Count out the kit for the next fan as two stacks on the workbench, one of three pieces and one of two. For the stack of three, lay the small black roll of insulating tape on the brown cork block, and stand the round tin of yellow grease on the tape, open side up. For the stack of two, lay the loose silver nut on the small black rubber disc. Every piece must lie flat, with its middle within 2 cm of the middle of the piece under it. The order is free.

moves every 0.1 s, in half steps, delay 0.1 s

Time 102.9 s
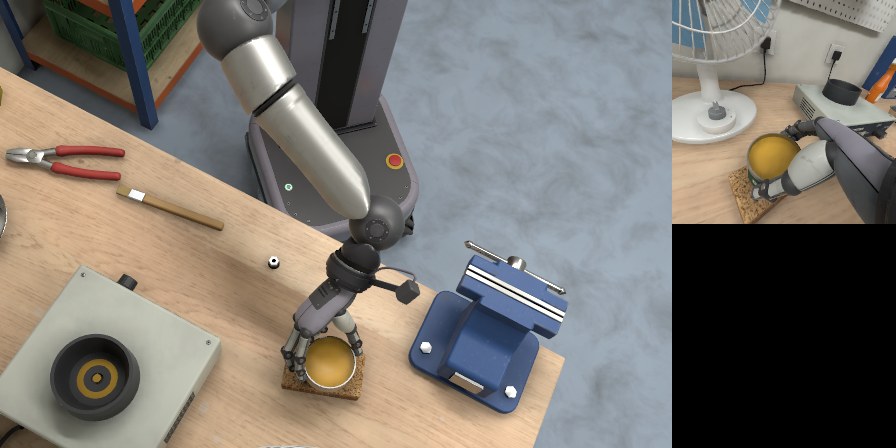C566 R522730306523580445408500462073t512497605i520582605m505581605r492536547e488669392

Rt500497500m500505500
Rt500498500r500500505
Rr500499505
hold
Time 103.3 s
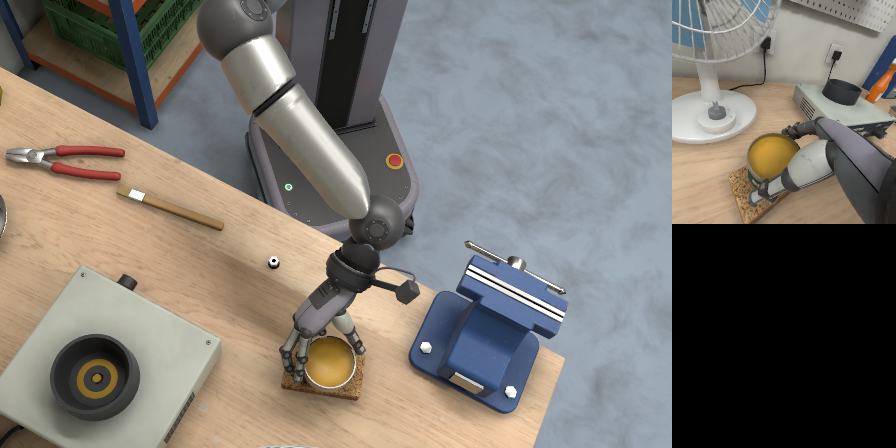C566 R522730306523580445408500462080t512493604i520586605m505586605r492535553e487669392

Rr500499503
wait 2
R499478512t500497499i500503499m500503500
R496458522
R494436541m500502500e459476525
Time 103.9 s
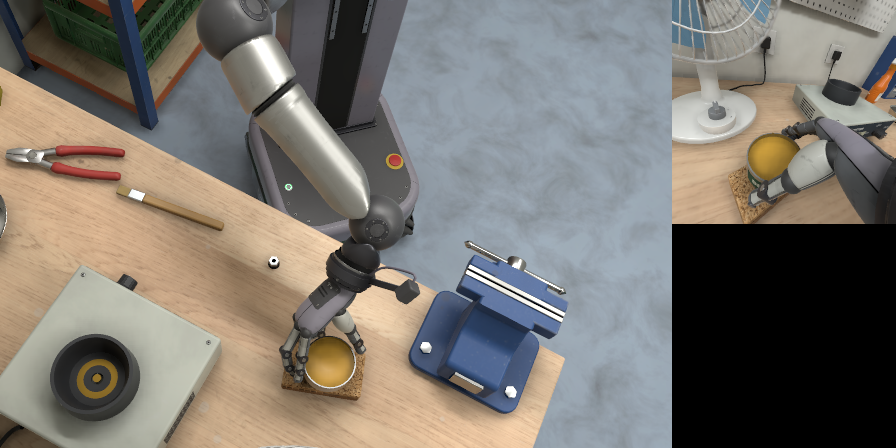C566 R522728307523580445408500462081t512492604i520587605m505588605r492534556e486668393

R492428560
R494426577
R496430587
R499438588
